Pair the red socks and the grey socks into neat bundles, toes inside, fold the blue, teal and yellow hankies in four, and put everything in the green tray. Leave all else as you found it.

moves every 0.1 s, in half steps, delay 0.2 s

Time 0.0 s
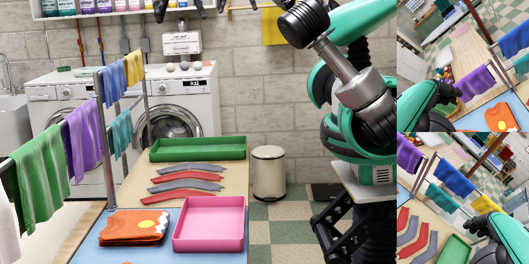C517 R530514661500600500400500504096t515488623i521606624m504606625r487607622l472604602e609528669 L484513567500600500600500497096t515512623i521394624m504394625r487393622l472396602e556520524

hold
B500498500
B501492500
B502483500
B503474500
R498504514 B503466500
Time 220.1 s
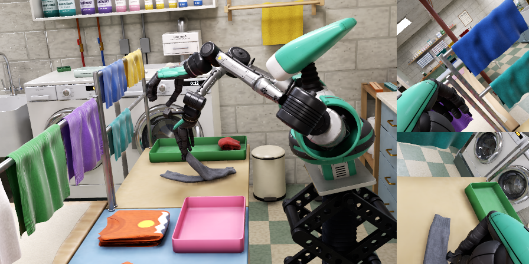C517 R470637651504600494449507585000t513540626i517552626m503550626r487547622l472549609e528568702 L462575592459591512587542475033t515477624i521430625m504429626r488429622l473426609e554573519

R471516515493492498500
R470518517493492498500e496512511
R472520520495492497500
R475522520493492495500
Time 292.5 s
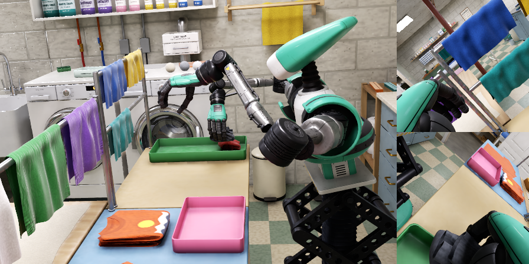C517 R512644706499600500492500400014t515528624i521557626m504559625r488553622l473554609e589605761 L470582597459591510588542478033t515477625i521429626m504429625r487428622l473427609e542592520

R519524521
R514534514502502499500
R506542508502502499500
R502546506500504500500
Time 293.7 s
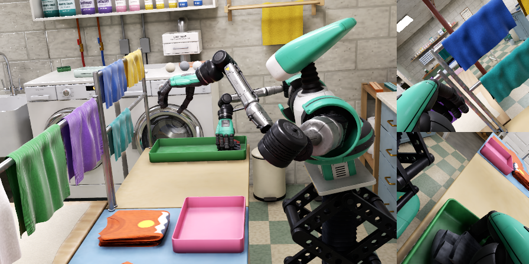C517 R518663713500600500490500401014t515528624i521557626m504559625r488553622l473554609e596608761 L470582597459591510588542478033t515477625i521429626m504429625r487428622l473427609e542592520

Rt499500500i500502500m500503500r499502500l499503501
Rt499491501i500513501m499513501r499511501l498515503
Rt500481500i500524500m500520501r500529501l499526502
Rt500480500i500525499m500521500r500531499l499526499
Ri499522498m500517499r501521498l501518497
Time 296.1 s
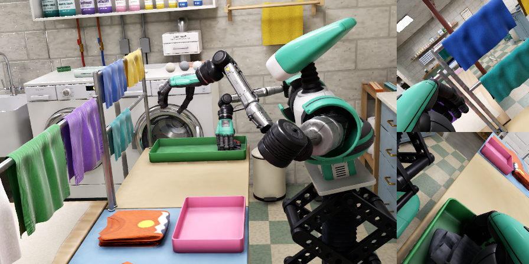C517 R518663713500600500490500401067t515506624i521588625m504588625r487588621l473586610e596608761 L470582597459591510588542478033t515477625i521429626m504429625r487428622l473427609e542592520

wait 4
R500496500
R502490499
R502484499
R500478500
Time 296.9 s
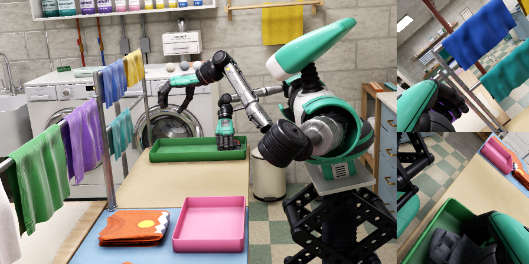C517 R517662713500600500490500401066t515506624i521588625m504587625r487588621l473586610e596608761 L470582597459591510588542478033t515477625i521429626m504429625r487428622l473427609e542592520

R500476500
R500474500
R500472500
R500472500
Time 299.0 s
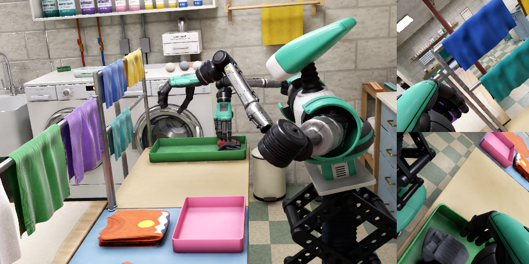C517 R518645720503598519485519403066t515506624i521588625m504587625r487588622l473586610e594606761 L470582597459591510588542478033t515477625i521429626m504429625r487428622l473427609e542592520

R505498516517504496500
R503500513516504497500
R503500507
R504502505504500499500
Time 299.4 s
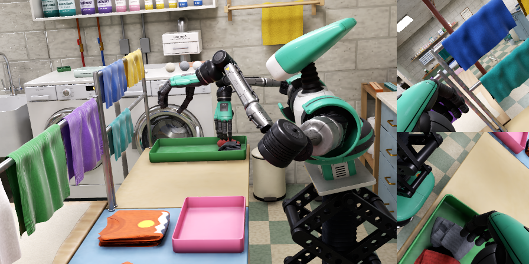C517 R518645724506595532483532407066t515506624i521588625m504587625r487588622l473586610e593605761 L470582597459591510588542478033t515477625i521429626m504429625r487428622l473427609e542592520

R505510503
R506520501
R504524499
R504522499e507510499
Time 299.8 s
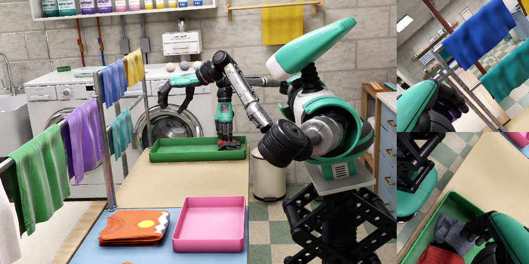C517 R519647725506594534483534407066t515506624i521588625m504587625r487588622l473586610e593606761 L470582597459591510588542478033t515477625i521429626m504429625r487428622l473427609e542592520

R507518499e509510498 Le503500500
R512512498e513508497
R513504497e513506497
R517504496
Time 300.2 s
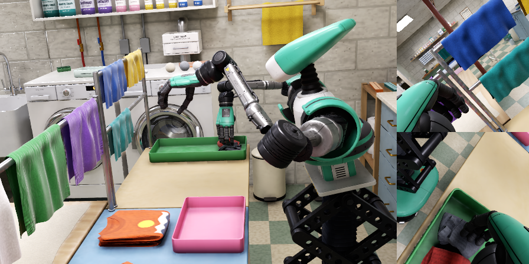C517 R521651725506594534484534407066t515506624i521588625m504587625r487588622l473586610e595607761 L469582597459591510588542478033t515477625i521429626m504429625r487428622l473427609e542592520

R515504496
R512502498
R507498499
R504492499
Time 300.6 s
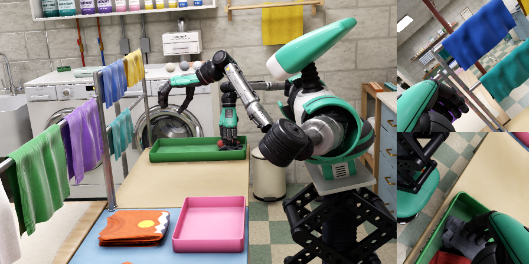C517 R524652724506594534483534407066t515506624i521588625m504587625r487588622l473586610e598609760 L470582597459591510588542478033t515477625i521429626m504429625r487428622l473427609e542592520

R503484500
R501478502
R500476500
R502476499
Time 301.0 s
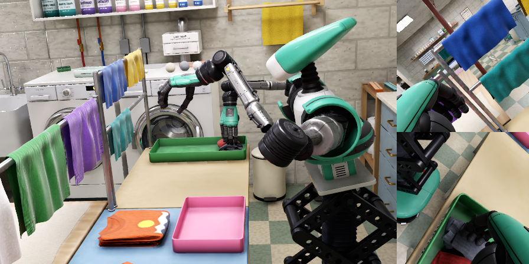C517 R524649724506594534483534407066t515506624i521588625m504587625r487588622l473586610e598609760 L470582597459591510588542478033t515477625i521429626m504429625r487428622l473427609e542592520

R500476500
R500478500
R500486500
hold
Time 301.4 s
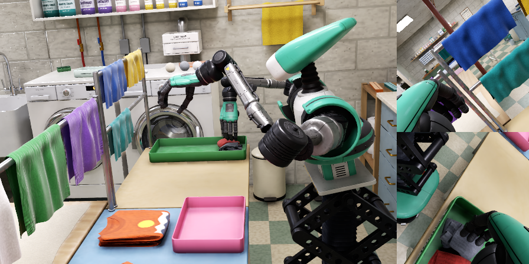C517 R524644724506594533483534407066t515506624i521588625m504587625r487588622l473586610e597608761 L470582597459591510588542478033t515477625i521429626m504429625r487428622l473427609e542592520

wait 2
R493492498496506501500t500506500i500494500m500494500r500494500l499499499
R485482497491512502500t500511500i500488500m500489500r500489500l499493499
R476476496490516503500t500512500i500488500m500488500r500488500
R475474494490518503500t500501500i500499500m500499500r500494500l500495498
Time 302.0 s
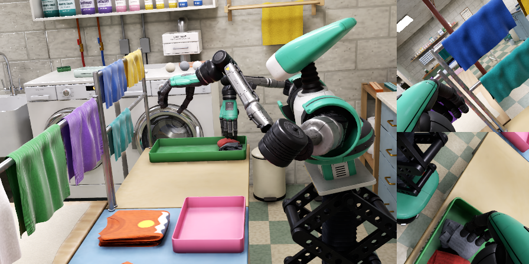C517 R523642724506595531481532407060t515509624i521584625m504584625r487584622l473584611e597608761 L470582597459591510588542478033t515477625i521429626m504429625r487428622l473427609e542592520

R472472494488520504500t500506500i500497500m500499500r500495500l500496499
R471468493485520504500t500501500m500497500r500498500l500498500
R470466491485522504500t500504500i500495500m500495500r500498500l500498500
R468464489485524507500t500505499m500498500
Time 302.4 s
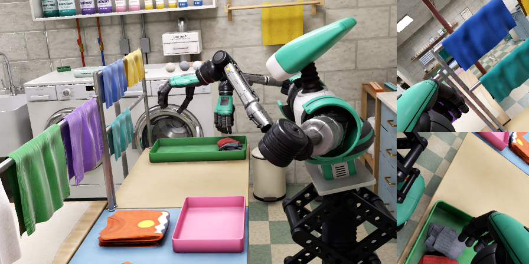C517 R518637722507597523468524408044t515518625i521576625m504577625r487574622l472576609e594606761 L470582597459591510588542478033t515477625i521429626m504429625r487428622l473427609e542592520

R466462489486524508500t501514497i500493499m500497499
R466460489486524508500t500502500i500499500m500499500
R466458486486526508500t500496501i500502500
R465456485486526508500
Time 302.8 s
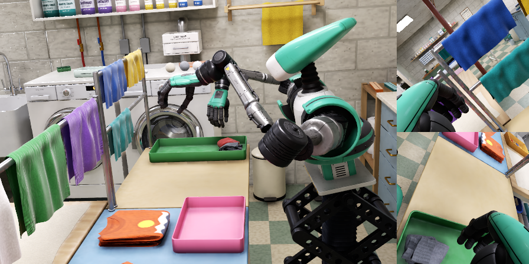C517 R511630719506599511452512413029t515527623i521570625m504573625r487573622l472575609e592605761 L470582597459591510588542478033t515477625i521429626m504429625r487428622l473427609e542592520

R465454482488526510500
R464454480488526510500t500499500
R464452478487526513500
R464452478487526513500
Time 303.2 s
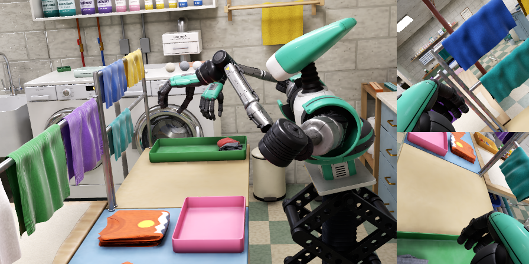C517 R504620716501600501436501423037t515521624i521573625m504573625r487573622l472575609e589603761 L470582597459591510588542478033t515477625i521429626m504429625r487428622l473427609e542592520

R464450478487526513500
R464450475488526514500
R466450474490528513500
R466450474491526515500
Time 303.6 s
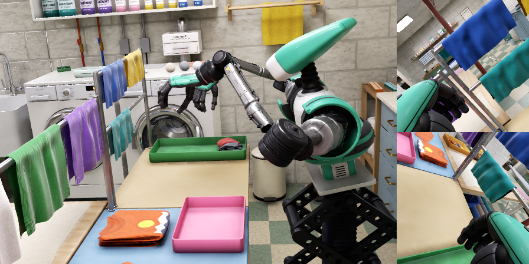C517 R496610711491599492424488437037t515521624i521573625m504573625r487573622l472575609e586601761 L470582597459591510588542478033t515477625i521429626m504429625r487428622l473427609e542592520

R467450472491526515500
R468450469491524515500
R468452469493524516500
R469454471494524515500e478474492
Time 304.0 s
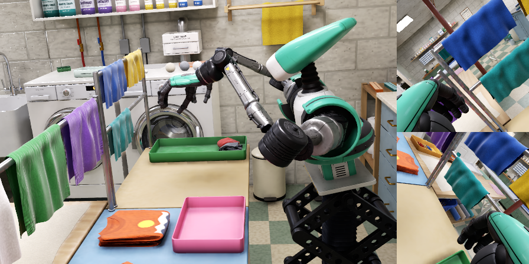C517 R488600705480597488415477453037t515521624i521573625m504573625r487573622l472575609e581597760 L470582597459591510588542478033t515477625i521429626m504429625r487428622l473427609e542592520

R472456471496522514500
R475454472496520514500
R475458472496520514500
R475460472497518512500
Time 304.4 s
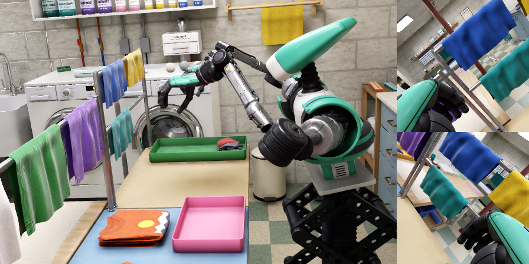C517 R481590699468594488411466469037t515521624i521573625m504573625r487573622l472575609e576592759 L470582597459591510588542478033t515477625i521429626m504429625r487428622l473427609e542592520

R479464473497518512500
R480466475499516511500
R482468478500514510500
R485472481499512508500
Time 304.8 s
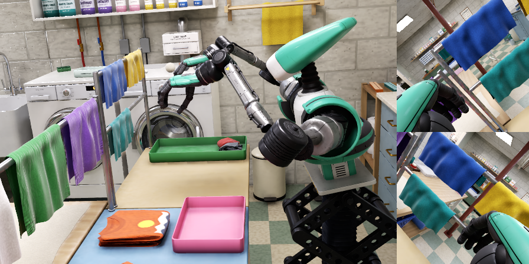C517 R476582693458590491411457482037t515521624i521573625m504573625r487573622l472575609e570587756 L470582597459591510588542478033t515477625i521429626m504429625r487428622l473427609e542592520

R491484489
R496494495500502503500
hold
hold
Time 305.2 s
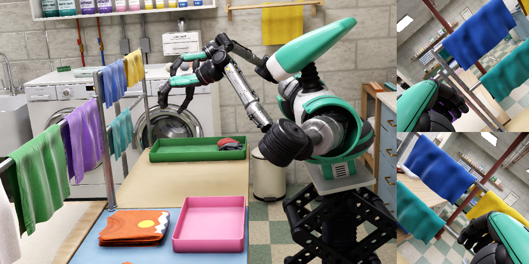C517 R473577690454588493412453488037t515521624i521573625m504573625r487573622l472575609e567584754 L470582597459591510588542478033t515477625i521429626m504429625r487428622l473427609e542592520

hold
hold
B500496500
B501487500
B502474500
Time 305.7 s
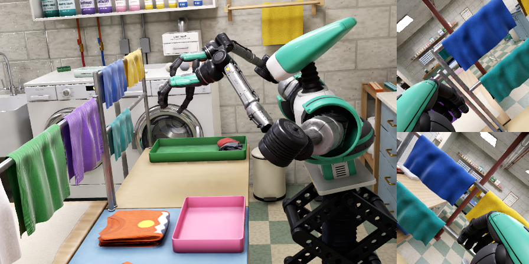C517 R473577690453588493413453488037t515521624i521573625m504573625r487573622l472575609e567584755 L470582597459591510588542478033t515477625i521429626m504429625r487428622l473427609e542592520

B502461500
B503451500
B503445500
B503444500
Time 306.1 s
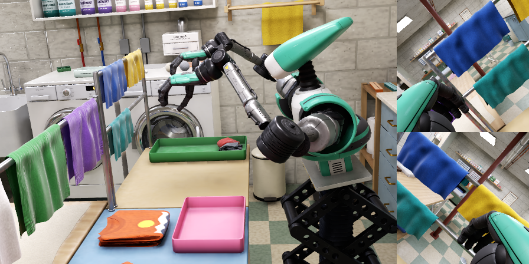C517 R473577704453588494413453488037t515521624i521573625m504573625r487573622l472575609e567584769 L469582612459591511588542478033t515477625i521429626m504429625r487428622l473427609e542592535

B503448500
B503456500
R501498494 B502466500
B501480500
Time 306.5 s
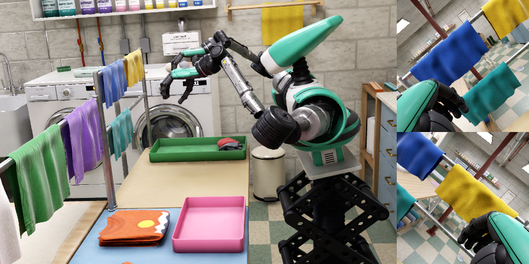C517 R472577727453588493413453488037t515521624i521573625m504573625r487573622l472575609e566584791 L469582635459591510588542478033t515477625i521429626m504429625r487428622l473427609e541592556

hold
hold
hold
hold
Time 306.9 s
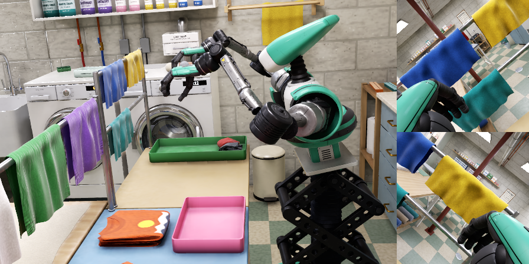C517 R472577731453588493413453488037t515521624i521573625m504573625r487573622l472575609e566584796 L469582639459591510588542478033t515477625i521429626m504429625r487428622l473427609e541592561

hold
hold
hold
hold
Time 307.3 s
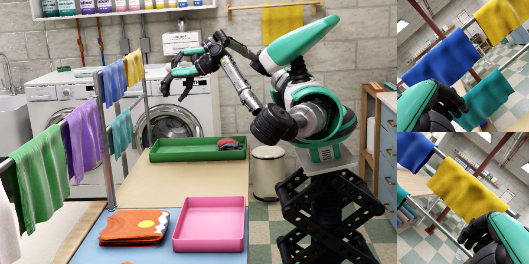C517 R472577732453588493413453488037t515521624i521573625m504573625r487573622l472575609e566584796 L469582639459591510588542478033t515477625i521429626m504429625r487428622l473427609e541592561

hold
hold
R501498502 L501498502
R503486500e489506499 L503486500e491508508
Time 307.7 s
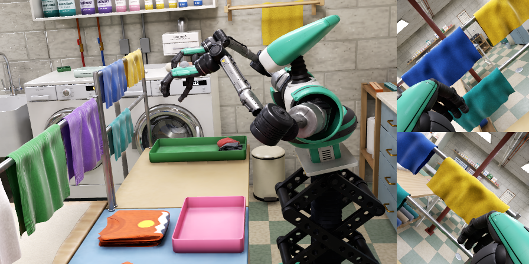C517 R472577731453588493413453488037t515521624i521573625m504573625r487573622l472575609e566584796 L469582638459591510588542478033t515477625i521429626m504429625r487428622l473427609e541592561

R504468499501500502500e478508498 L504468499e480508516
R504454499e469504494 L504452499501500502500e474506526
R504446499e467498488 L503446500e477498529
R502452499e470494485 L501452502e481494528
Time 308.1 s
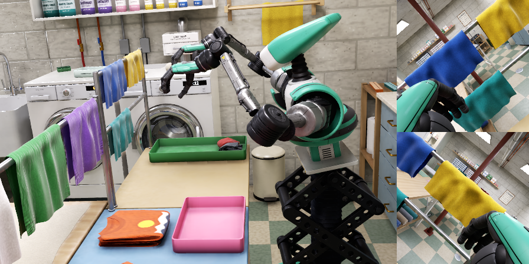C517 R473571731453588494413452487037t515521624i521573625m504573625r487573622l472575609e562585795 L469576638459590511588543478033t515477625i521429626m504429625r487428622l473427609e538593564

R497462500e474496487 L498464501e487494526
R494478499e482500487 L494480499e493498521
R494492499e481514489 L494494499499500498500e494510518
Re487518493 Le493512513
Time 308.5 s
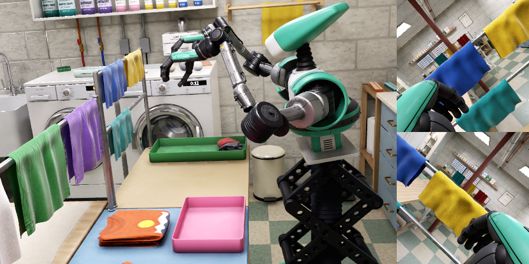C517 R473563731453588493413453488037t515521624i521573625m504573625r487573622l472575609e557584792 L469568639458590511588543478033t515477625i521429626m504429625r487428622l473427609e535592569

hold
R498498501500500500500
R500498500
R502494496t500499500i500501500m500501500r500501500l500501500 L500494497t500503500i500498500m500498500r500498500l500497500
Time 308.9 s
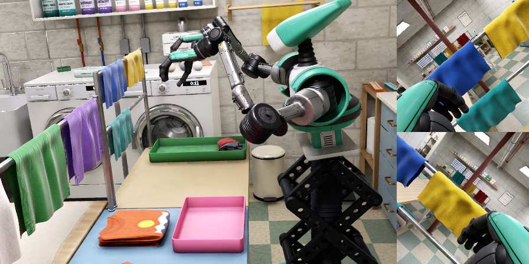C517 R472564731453588493413453488037t515521624i521573625m504573625r487573622l472575609e555586791 L469569639459591510588542478033t515477625i521429626m504429625r487428622l473427609e534593571

R499486480 L494482492501500502500
R493476462500502503500 L487470487501502504500m500498500
R487470449 L479462483502502506500
R482466443500502503500 L475458479502502506500
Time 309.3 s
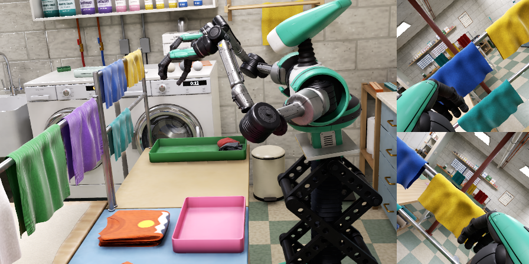C517 R472561728453588493413452488039t515520624i521574625m504574625r487574622l472576609e551585789 L467566637458590511587543478038t515479624i521427626m504427625r487426622l473424609e534592571

R480464439501502504500 L471454477502502506500
R477462436499502506500 L468452477501502507500
R472464433499502506500 L464454478501502507500
R465464431499504506500 L460454476502502506500
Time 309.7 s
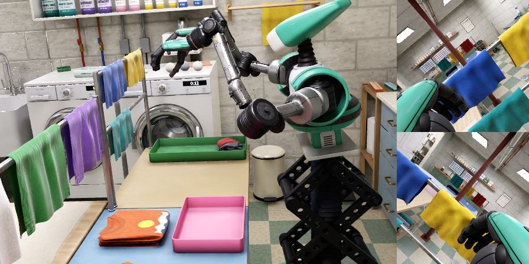C517 R467554715451587494414451489039t515520624i521574625m504574625r487574622l472576609e541580779 L461557633455588512585547477038t515480624i521427626m504426625r487426622l473424609e532589572

R461468429e460464437 L457460475503502507500
R459470430499502506500e467466439 L454464475503500507500
R456474433499502506500 L452472475501500507500
R455480434499502506500 L450480479501500507500
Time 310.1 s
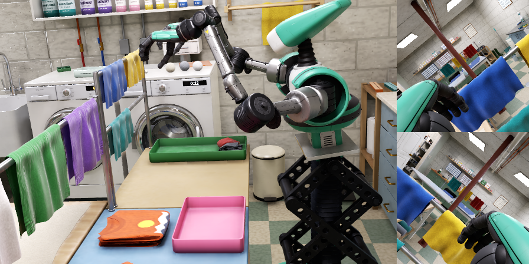C517 R460547701449586495415448491039t515520624i521574625m504574625r487574622l472576609e532573766 L452548628451586514583551476038t515480624i521427626m504426625r487426622l473424609e530586575

R453488438499502506500 L447490479502500506500
R450494440499502506500 L445492480502500506500
R445496444499502506500 L444492481502500506500
R443496448499502506500 L443494484
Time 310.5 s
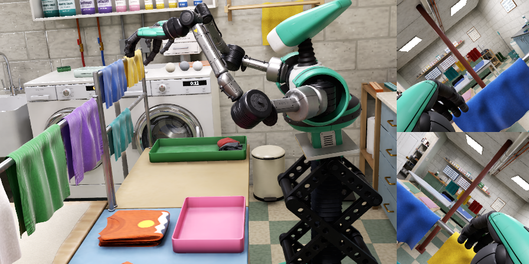C517 R450545687446584495416446493039t515520624i521574625m504574625r487574622l472576609e527569752 L441545623448584515581554476038t515480624i521427626m504426625r487426622l473424609e528584578

R440498454 L445496485501500504500
R439498459498502504500 L445496485501498504500
R440498464 L448498486501498504500
R445498467499500506500 L453498489
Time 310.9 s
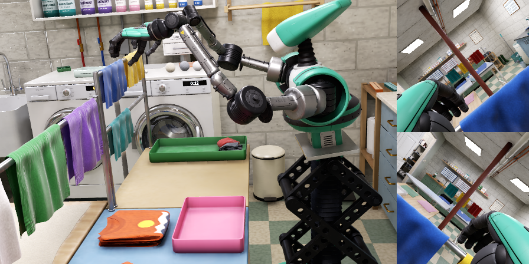C517 R437544677445583496417445494039t515520624i521574625m504574625r487574622l472576609e525566739 L429544619446583516580556477038t515480624i521427626m504426625r487426622l473424609e526581583

R450498473 L458498490
R458496480 L465498495500500503500
R476496489 L480498498
hold
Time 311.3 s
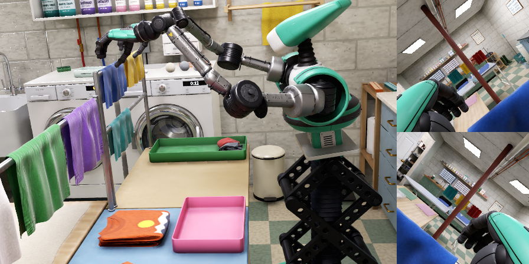C517 R426544671444582496418443494039t515520624i521574625m504574625r487574622l472576609e525564727 L420544617445582516579557477038t515480624i521427626m504426625r487426622l473424609e524577589

hold
hold
hold
R498502501t500501500m500499500r500499500l500499500 L500500500t500499500i500502500m500501500r500501500
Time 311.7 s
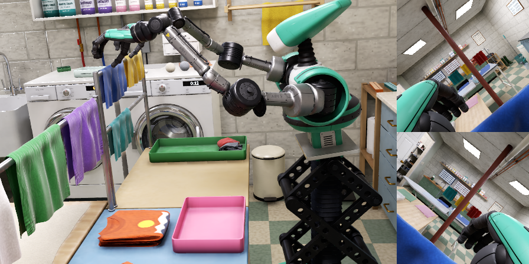C517 R426544670443582496418443494039t515520624i521574625m504574625r487574622l472576609e525564725 L420544617445582516579557477038t515480624i521427626m504426625r487426622l473424609e523577589

R496506501i500499500r500496500l500496500 L496506501t500497500r500503500l500504500
R493510501t500506499i500498500m500498499 L493510503t500490498i500506499m500503499
R490516500t500502500i500499500m500498500r500498500l500498500 L488516504t500498500i500502500m500501500r500502500
R487518500t500503500i500499500m500499500 L488518504t500493499i500505499m500503500
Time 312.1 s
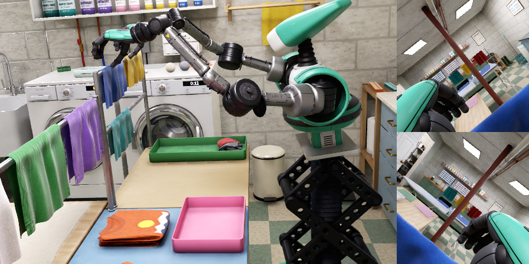C517 R425545671443582496418443494036t515522624i521573625m504573625r487571622l472573609e525564725 L419545617445582516579557477032t515476624i521430626m504428625r487428622l473427609e523578589

R486520498t501510498i500495499m500497499 L487522506t500503501i500499500m500502500
R486522498t500501500i500500501m500499500 L487522506m500501500
R486522498t500506499i500497500m500498500e497504497 L487522506
R486520498t499495501i500500501m500500501e499502498 L487520506e500508500
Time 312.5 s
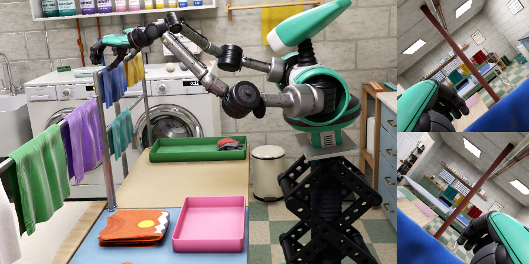C517 R422549670443582496418443494026t516529623i521570625m504570625r487571622l472573609e524566725 L416550618445582516579557477029t515475624i521431625m504430625r488429622l473428609e523580590

R487516500i500499500 L488518504
R492508499498500501500t500495501 L493508503
R497510500 L497512503
R500502500
